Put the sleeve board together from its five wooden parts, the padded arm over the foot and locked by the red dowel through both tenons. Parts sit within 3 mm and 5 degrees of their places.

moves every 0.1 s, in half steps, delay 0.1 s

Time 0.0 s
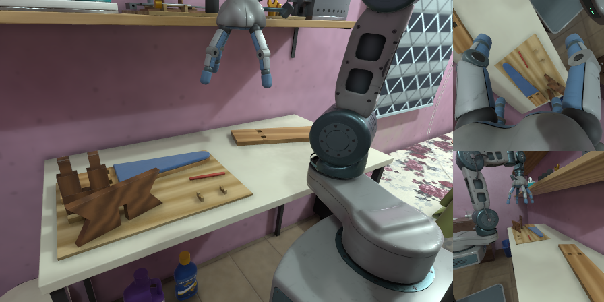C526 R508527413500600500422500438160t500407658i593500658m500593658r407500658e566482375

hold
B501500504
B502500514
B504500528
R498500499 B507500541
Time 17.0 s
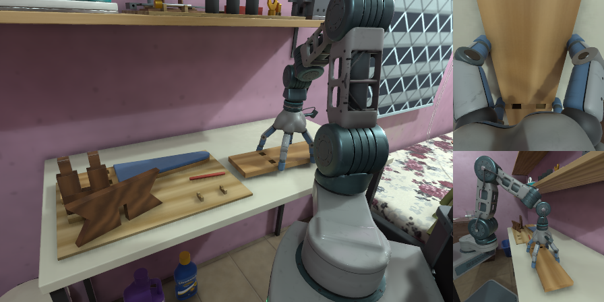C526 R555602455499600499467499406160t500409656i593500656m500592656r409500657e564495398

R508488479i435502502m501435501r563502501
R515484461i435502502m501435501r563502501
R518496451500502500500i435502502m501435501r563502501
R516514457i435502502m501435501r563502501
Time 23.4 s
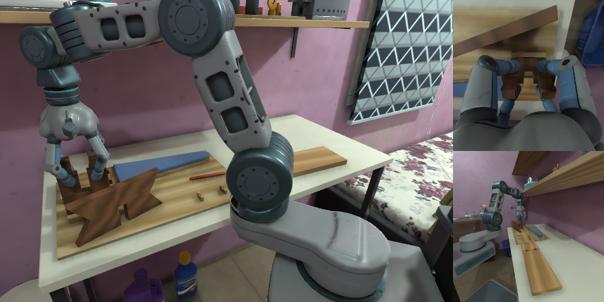C526 R422579381500600500404501526051t500465657i535500657m500535657r465500657e490499364

hold
hold
Rt500505500i494500500m500494500r505500500
Rt500511500i488500500m500488500r512500500
Rt500511500i488500500m500488500
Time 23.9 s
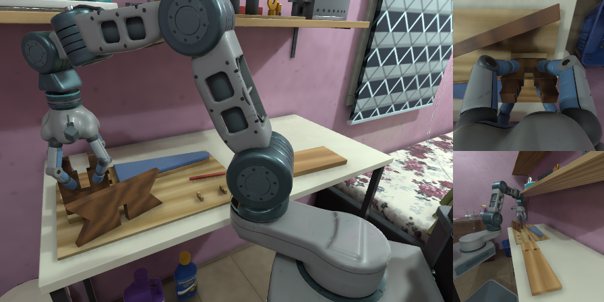C526 R422579381500600500404500526049t500466657i534500657m500534657r466500657e490499364

Rt500512500i488500500m500488500r512500500
Rt500512500i488500500m500488500r512500500
Rt500504498i491500496m500491496r508500496
Rt500515490i475500484m500474484r526500484
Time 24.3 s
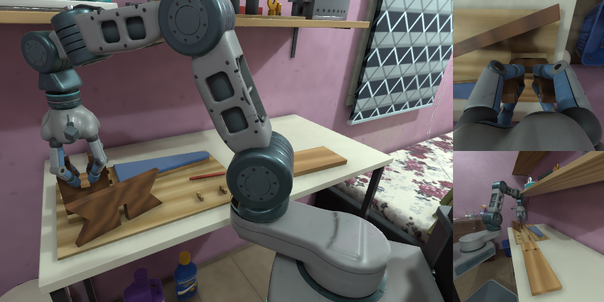C526 R422579381500600500404500526026t500478659i523500659m500523659r476500659e490499364

Rt500525482i461500470m500460469r540500470
R500498500t500528481i458500467m500458467r541500468
R500486500t500526483i459500469m500459468r540500469
R500476500r539500470
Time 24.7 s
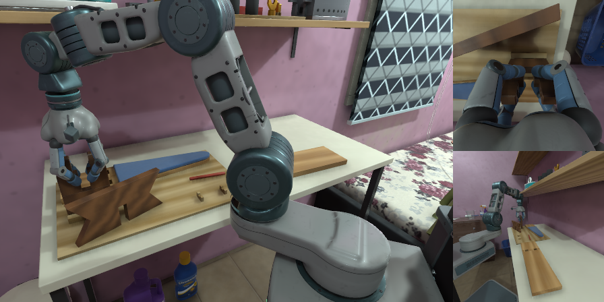C526 R422579381500600500404500526023t500479656i521500657m500521657r479500657e490499364

R501470498
R500470500t500526484
R500480500
hold
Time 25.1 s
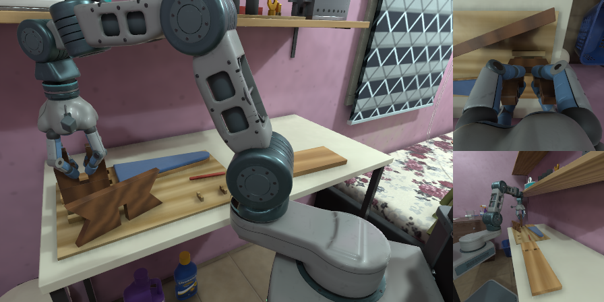C526 R422574381500600500404500526023t500479656i521500657m500521657r479500656e491498364

hold
hold
R520486510502502501500
R545476523
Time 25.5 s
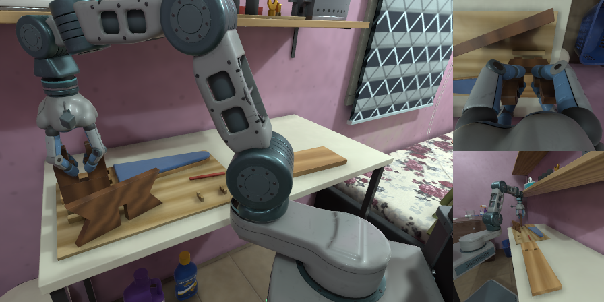C526 R422573381500600500404500527023t500479656i521500657m500521657r479500656e491498364

R575474539500500500500
R596482551498498499500e582476520
R608488555498494499500
R611490557500492500500
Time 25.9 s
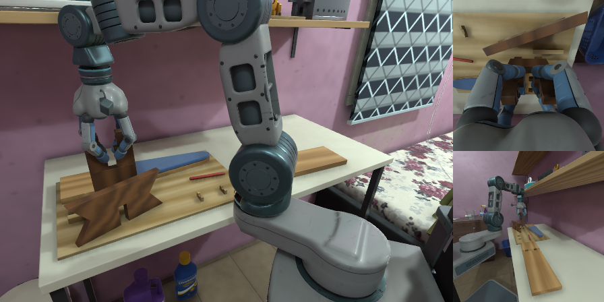C526 R439568390500600500403500526023t500479656i521500657m500521657r479500656e504494366

R608494555501488498500
R609496556501482498500
R611496557499476497500t500525485
R609494556499472497500
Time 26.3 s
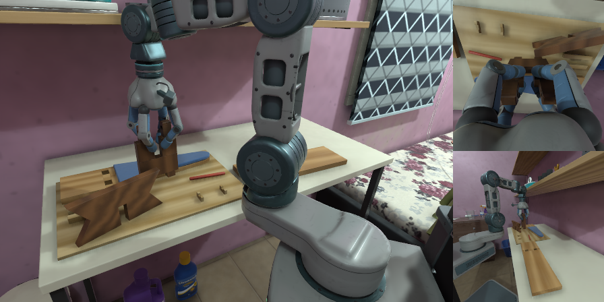C526 R462567403499600500401499515023t500479656i521500657m500521657r479500656e523492367

R608494555501464498500
R608496553500456500500
R608494553500450500500
R606494553501444498500
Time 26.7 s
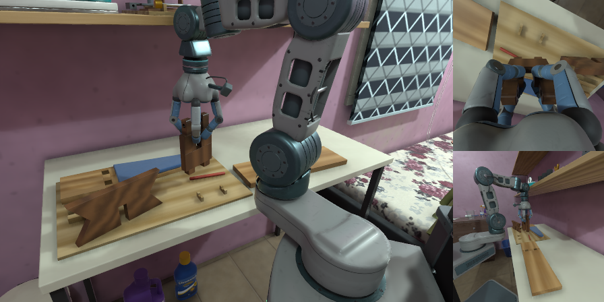C526 R486567414499600500401499486023t500479656i521500657m500521657r479500656e539492367

R604494552501438498500
R603496549501434498500
R602496547501432498500
R601496544501430498500
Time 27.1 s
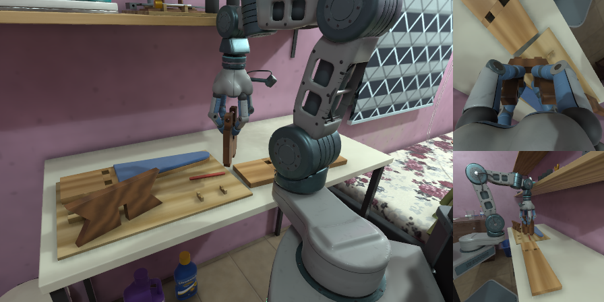C526 R508566426500600500418499443023t500479656i521500657m500521657r479500656e551493368

R604500543500430500500
R606506542500434500500
R601516533500448500500
R589526525498464499500
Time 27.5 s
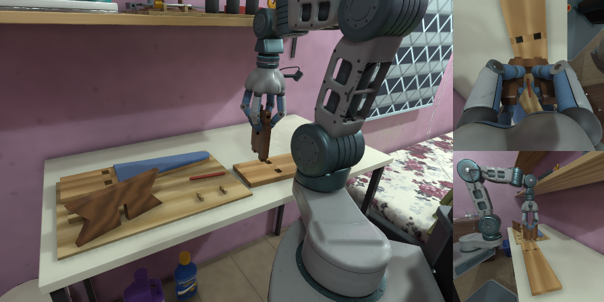C526 R531566435499600499454499411023t500479656i521500657m500521657r479500656e560493370

R557536513497480501500
R526540505
R504526500
hold
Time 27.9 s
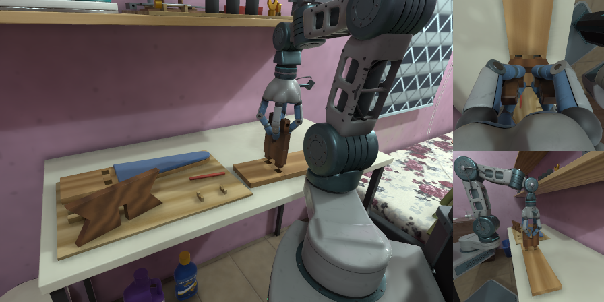C526 R541574437499600497466497406023t500479656i521500657m500521657r479500656e564492372

hold
Rt500524486m500459467
R500500500
R500504500
R500506500
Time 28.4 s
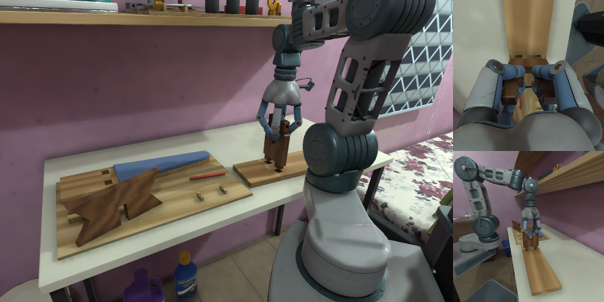C526 R541575437499600498466498406023t500479656i521500657m500521657r479500656e564492372

R500508500
R500510500
R500512500
R500514500
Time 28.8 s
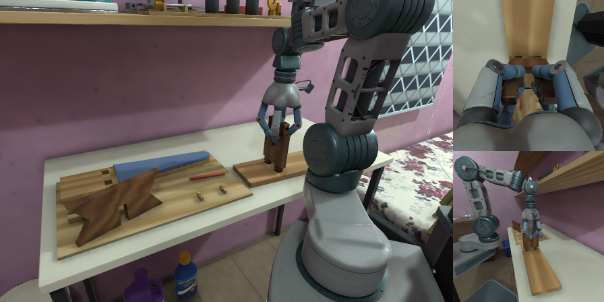C526 R541576437499600498465498406023t500479656i521500657m500521657r479500656e564492373

R500514500
R500516500
R500516500
R500512500
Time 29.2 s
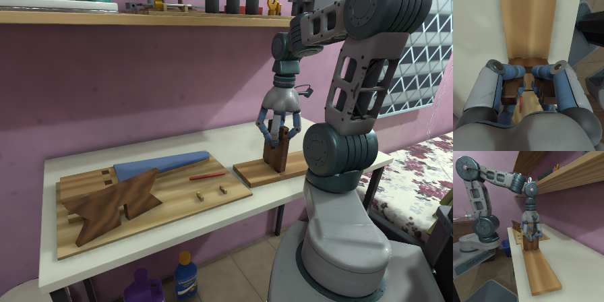C526 R541580437499600498465498406023t500479656i521500657m500521657r479500656e564492374

R500506500
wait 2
Rt500513494i477500487m500476486r522500488
Rt500501500i500500501m500500501r500500501
R500500500t500498500i502500500m500502500r498500500
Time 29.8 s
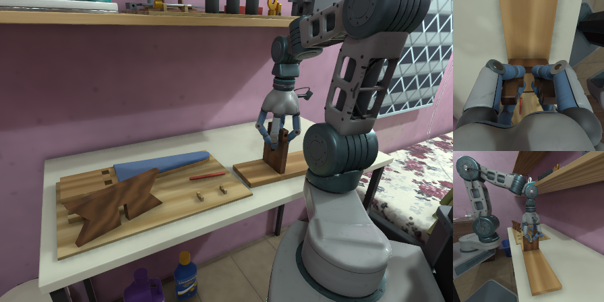C526 R541581437499600498465498406024t500478656i522500657m500522657r479500657e564492374

Rt500496500i504500500m500504500r496500500
R500500500t500489500i511500499m500511499r489500499
R501494498t500483500i517500499m500517499r484500499
R501474498t500488501i514500500m500513500r487500500
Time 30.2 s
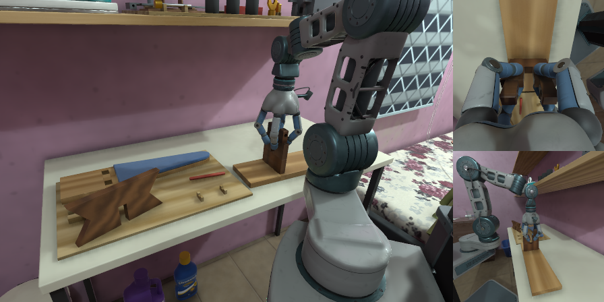C526 R541581437499600498465498406047t500466656i533500657m500533657r468500657e564492374

R500452500t500495501i506500500m500506500r494500500
R500434500t500500501r499500501
R496428499
R482432485500502500500
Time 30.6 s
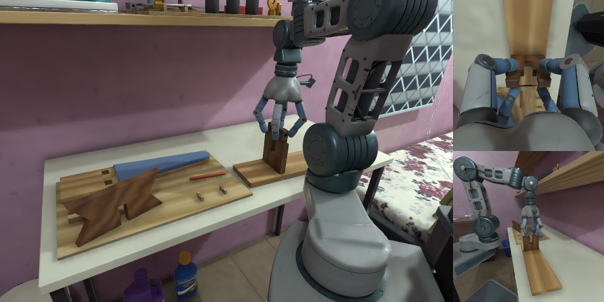C526 R541570437499600498465498406058t500461657i539500657m500539657r461500657e564492371

R464446470501506498500
R437470446501508498500
R413494429500512500500
R404512419500514500500
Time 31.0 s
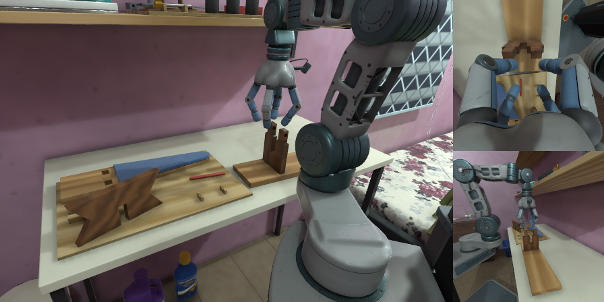C526 R531561429499600499461499408058t500461657i539500657m500539657r462500658e564494366

R402520419500514500500
R402522419500514500500
R400524418500514500500
R400524418498514499500
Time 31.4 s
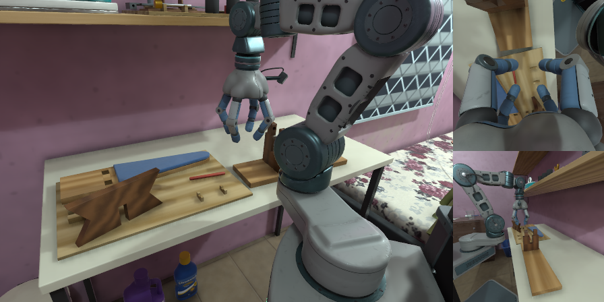C526 R511564411500600501451500413058t500461657i539500657m500539657r462500658e563497361

R400522420498514499500
R400518420499516502500
R400514420499518502500
R400510420499518502500
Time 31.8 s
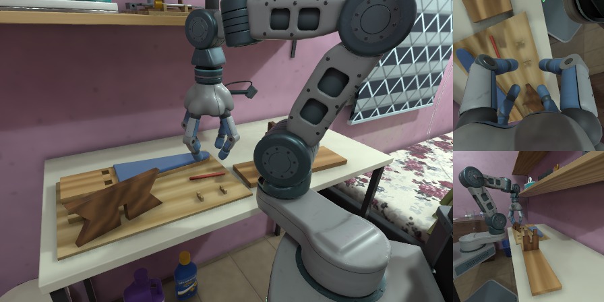C526 R489569394501600501441501419058t500461657i539500657m500539657r462500658e556496362

R399508422497518501500
R397504421497518501500
R397500421499518502500
R397500421499520502500
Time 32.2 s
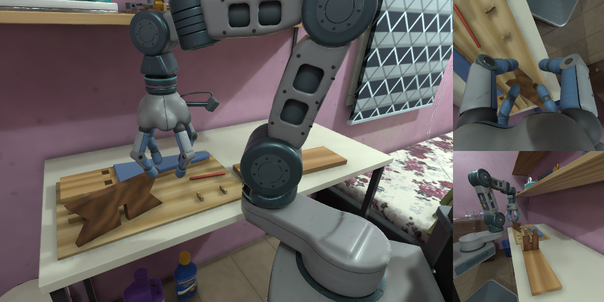C526 R468570376501600500431501428058t500461657i539500657m500539657r462500658e540494362

R396498423499522502500
R396498425499524502500
R396500425499526502500
R397506427499528502500
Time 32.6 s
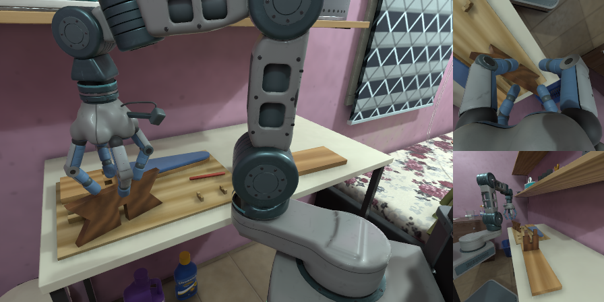C526 R443569357501600500418501443058t500461657i539500657m500539657r462500658e514492356

R396514431499532502500
R400534441499540502500
R412556456501546503500
R437584481501550503500
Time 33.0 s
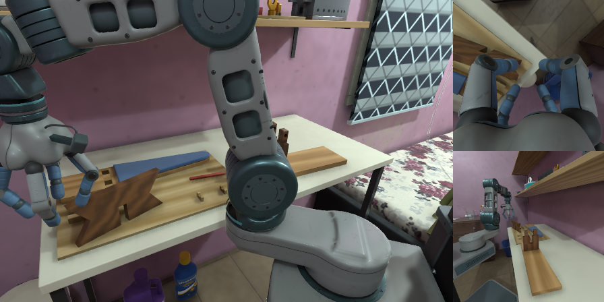C526 R425574345501600500407501464058t500461657i539500657m500539657r462500658e497494350

R464600504499548502500
R487590519499538502500
R500566522499524502500
R505536515499512502500
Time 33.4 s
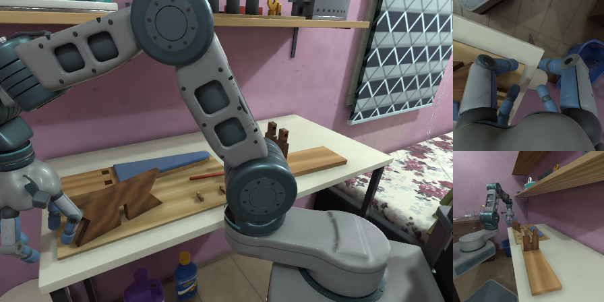C526 R418593345501600500400501494058t500461657i539500657m500539657r462500658e484499347

hold
hold
hold
R515506516
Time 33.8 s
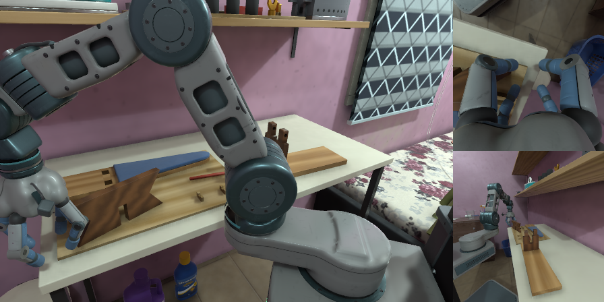C526 R418596347501600500400501497058t500461657i539500657m500539657r462500658e483500348

R534512534
R546514547
R549516551
R543514546
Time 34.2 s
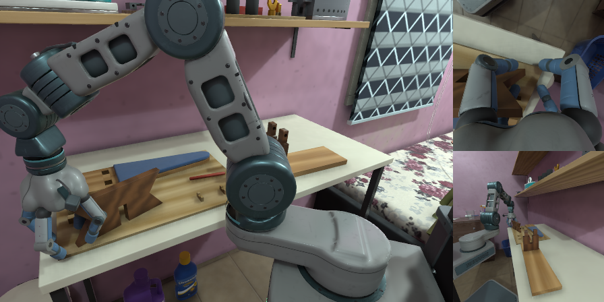C526 R426598354500600500400500497058t500461657i539500657m500539657r462500658e487498351

R534510536502500501500
R518506520
hold
hold
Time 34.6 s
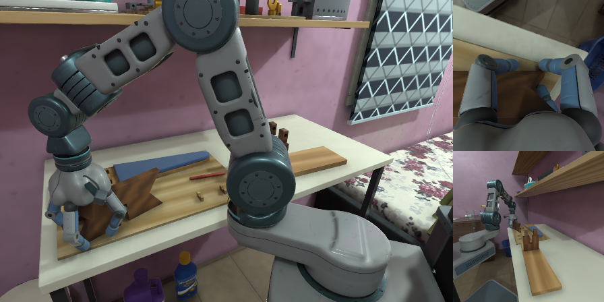C526 R432600360500600500400500497058t500461657i539500657m500539657r462500658e492496355

hold
Rt500512500i489500500m500489500r512500500
hold
Rt500512500i489500500m500488500r513500500
Rt500512500i489500500m500488500r513500500
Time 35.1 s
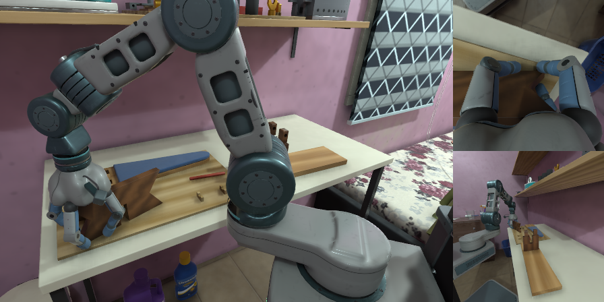C526 R431600360500600500400500497042t500470658i532500657m500532657r470500658e492496355

Rt500512500i489500500m500488500r513500500
Rt500500499i489500500r500500499
Rt500508496i492500496m500491495r512500494
Rt500520489i476500485m500474484r530500482
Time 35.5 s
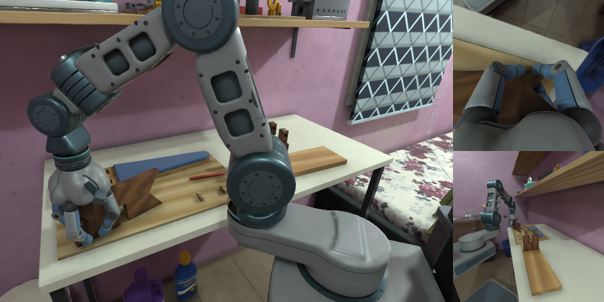C526 R431600360500600501400500497027t500477659i523500659m500523659r476500660e492496355

Rt500530482i462500472m500460471r543500469
Rt500531480i459500469m500458468r545500466
R500494500i461500470
R500484500
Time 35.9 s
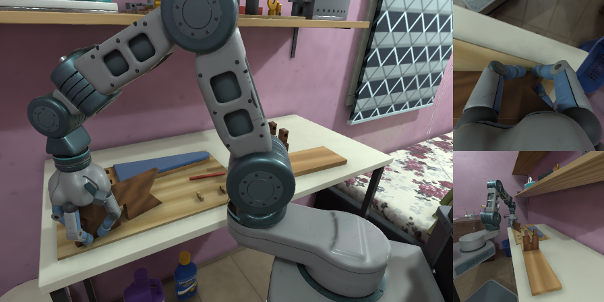C526 R431601360500600500400500497022t500480657i521500657m500521657r478500658e492496355

R500482500t500529482
hold
R502496501
hold
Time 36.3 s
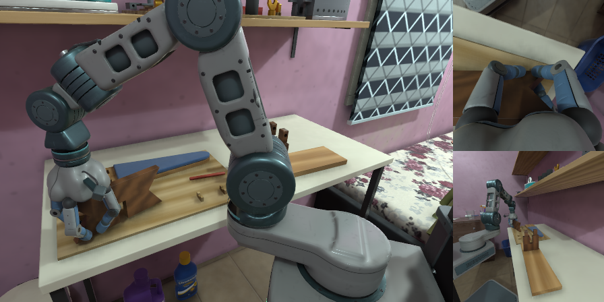C526 R431598360500600500400500497022t500480657i521500656m500521657r478500658e493496355

R500498500
R508490507
R525472520501504498500
R548454537500508500500
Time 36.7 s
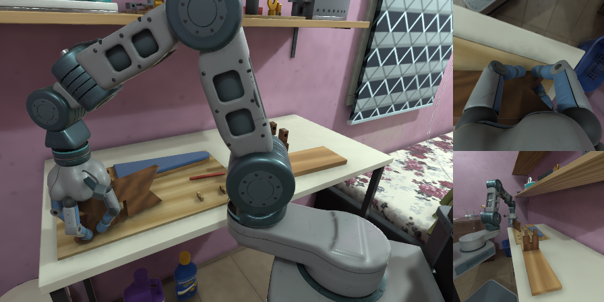C526 R433597361500600500400500497022t500480657i521500656m500521657r478500658e497495355

R570444554500512500500
R582440565501514498500e594486522
R587438569501514498500
R587436569501512498500
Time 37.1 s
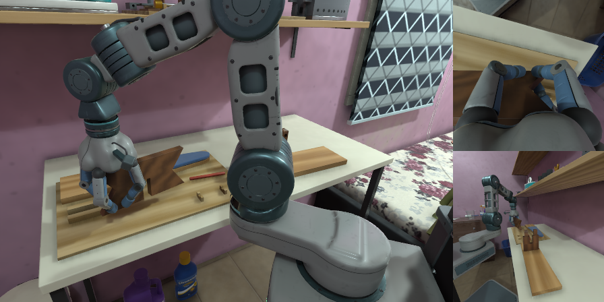C526 R448585373499600500400499506022t500480657i521500656m500521657r478500658e516492360

R586434568501510498500m499459469
R583434569501510498500m499459469
R584436572499508497500m499459469
R586440573500506496500m498459469
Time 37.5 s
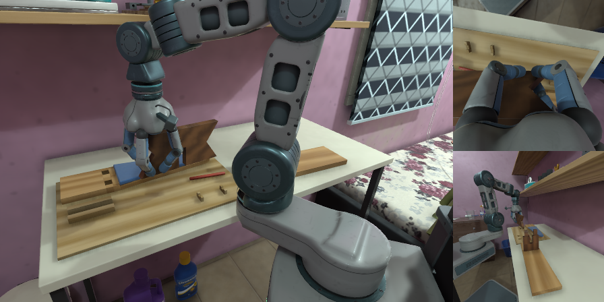C526 R464573386499600500401499513022t500480657i521500656m500521657r478500658e530492360

R586450577501508496500m498459468
R590462579501510498500m498459468
R593472582501510498500m498459469
R595482583501510498500m498459469
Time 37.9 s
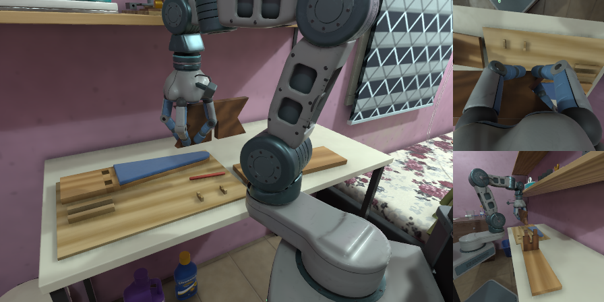C526 R482562402499600500402499519022t500480657i521500656m500521657r479500658e541494360

R595488583501510498500m498459469
R597494583501512498500m498459468r544499467
R597498583501514498500m498459468r544499467
R591500577501512498500i461499471m498459468r544499467
